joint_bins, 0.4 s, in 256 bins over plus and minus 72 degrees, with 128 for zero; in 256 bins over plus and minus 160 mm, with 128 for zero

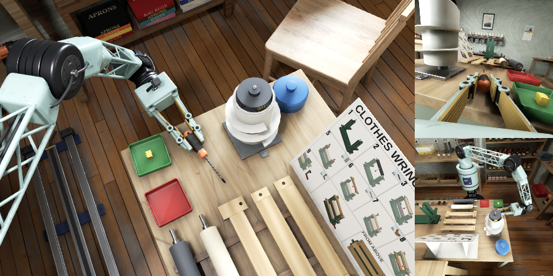R joints -52 86 63 -51 106 -24, 671 400 19, 18 -98 -8, -98 -18 0, 31. Torso joints 152. Camera 599 -61 1034, 10 40 -91, 90 -42 -8

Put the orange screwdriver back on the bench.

128 128 128 128 128 128 67 128
